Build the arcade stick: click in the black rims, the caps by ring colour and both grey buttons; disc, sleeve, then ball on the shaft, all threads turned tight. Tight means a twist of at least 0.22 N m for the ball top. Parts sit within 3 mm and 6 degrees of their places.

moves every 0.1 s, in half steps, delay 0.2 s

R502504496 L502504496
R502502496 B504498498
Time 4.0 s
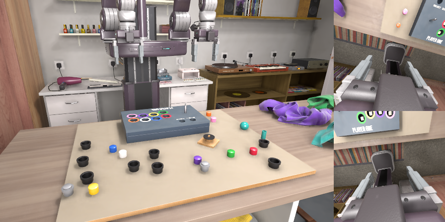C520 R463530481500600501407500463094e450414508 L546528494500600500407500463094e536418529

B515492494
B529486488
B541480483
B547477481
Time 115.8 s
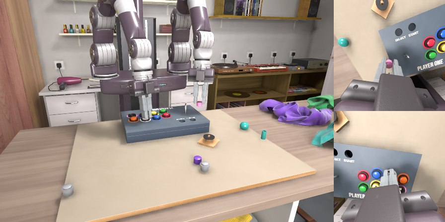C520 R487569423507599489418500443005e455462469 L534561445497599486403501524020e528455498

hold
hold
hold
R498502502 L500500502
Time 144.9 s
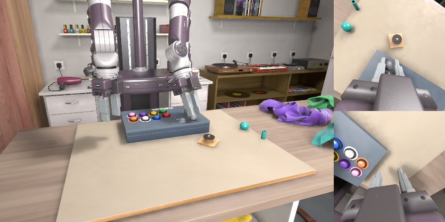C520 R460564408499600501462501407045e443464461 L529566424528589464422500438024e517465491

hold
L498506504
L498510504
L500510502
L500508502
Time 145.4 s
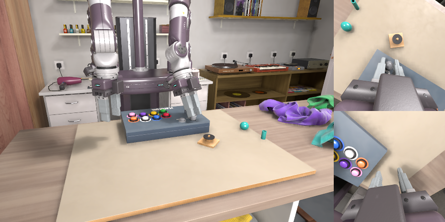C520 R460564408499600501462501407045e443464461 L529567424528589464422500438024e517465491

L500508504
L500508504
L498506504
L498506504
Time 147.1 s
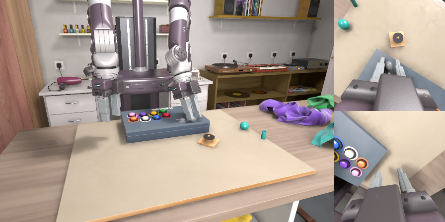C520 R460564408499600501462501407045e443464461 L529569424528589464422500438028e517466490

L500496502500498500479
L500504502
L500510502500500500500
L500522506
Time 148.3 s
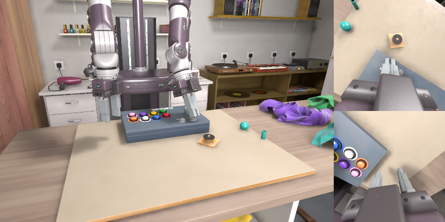C520 R459564407499600501462501407045e443464460 L530566423529589465422500437004e517465491

L498494502
L500500502
hold
hold
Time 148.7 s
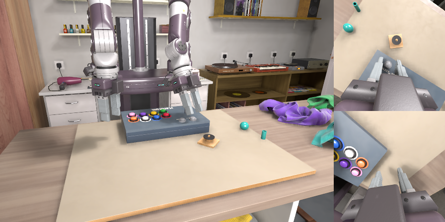C520 R459564408499600501462501407045e443464461 L529564424529589465422500437036e517463492

hold
hold
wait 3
R520502501498500498503
R542504501498500494500 L502500502
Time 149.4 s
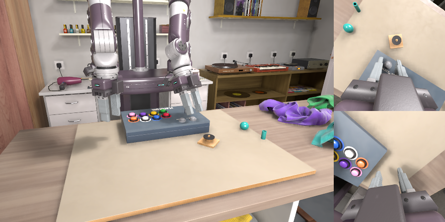C520 R459564408499600501462501407045e443464461 L529564424529589465422500437036e517463492

R564506500498500492500 L512492500502502502500
R580506498496500490500 L526486497
R594506498496500488500 L546494493504504504500
R600506497496500488500 L566506490506506504490
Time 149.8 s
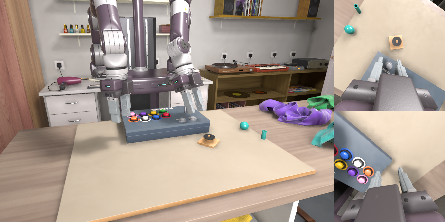C520 R473565407504600499462501407048e448465460 L532562423528590465421500438036e518462492

R604508497494500488500 L580514486506506504500
R604508497494500486500 L584514484506506504500
R604506497496500486500 L586514484506506504500
R604506497496500486500 L586514486506506504500
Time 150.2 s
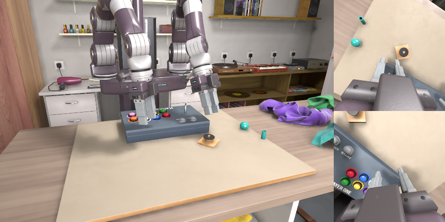C520 R495566406512599495462500407048e458470458 L549564419522592469419500442026e528463486

R602508497494500488500 L586514486506506502500
R602508497494500488500 L586514484506506502500
R602512497496500486500 L584514484504506504500
R600516497496500486500 L582512486504506504500
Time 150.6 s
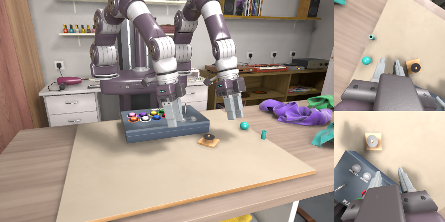C520 R518568404520598492462500407048e468477457 L568566415518595473416501446026e539468480

R588518498494500486500 L574512488506506504500
R574518498494500486500 L562512488506506502500
R550516499496500490500 L542512493504504502500
R530514499498500492500 L524512497504504502500
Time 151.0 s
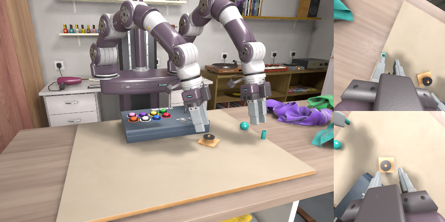C520 R537572403528595488462500407048e477486456 L584569411514596477414500449026e550475476

R514510502498500494500 L510508500502502500500
L502504500
R498500502
hold
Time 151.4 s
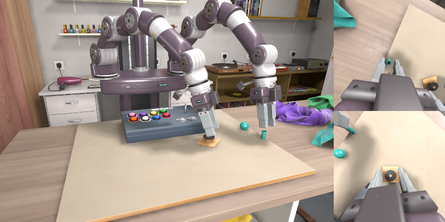C520 R542574403532594487462500407048e479489455 L588571410512597478413500451026e553479475

R498502502
R498502502
hold
hold
R496500502 L496498502
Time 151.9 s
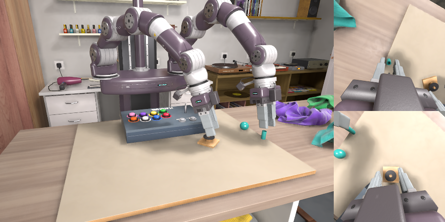C520 R542574403532594487462500407048e479489455 L588571410512597478413500451026e552479475

hold
R496500502 L496500502
hold
hold
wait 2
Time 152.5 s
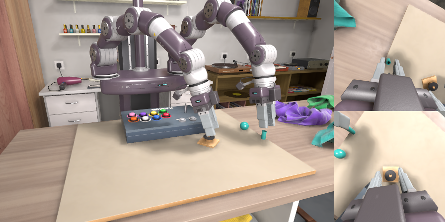C520 R542574403532594487462500408048e479489455 L588571410512597478413500451026e552478475

hold
R496514502
R496526504
R498524504
R498516502
R498508502
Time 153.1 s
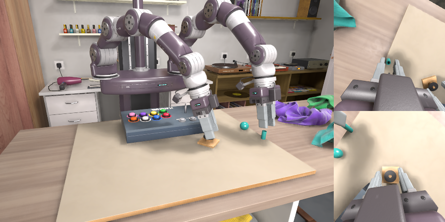C520 R542578403532594487462500408048e479491455 L588571410512597478413500451026e552478475

hold
hold
R496500502500500500460
R496500502500500500460
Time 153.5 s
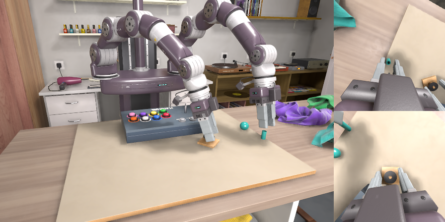C520 R542579403532594487462500408048e480491455 L588571410512597478413500451026e552478475

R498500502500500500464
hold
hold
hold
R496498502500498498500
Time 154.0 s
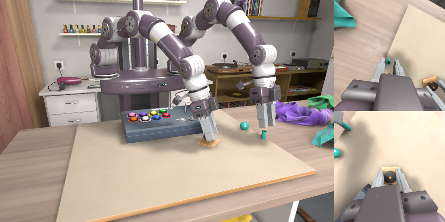C520 R542578403532594487462500408036e480491455 L588571410512597478413500451026e552478475

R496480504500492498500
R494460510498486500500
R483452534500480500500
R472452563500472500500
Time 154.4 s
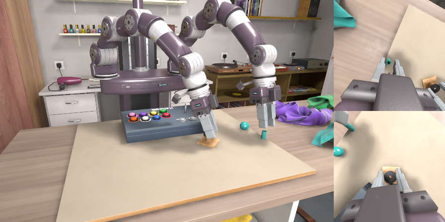C520 R541574404533594488467500405036e478488455 L588571410512597478413500451026e552478475

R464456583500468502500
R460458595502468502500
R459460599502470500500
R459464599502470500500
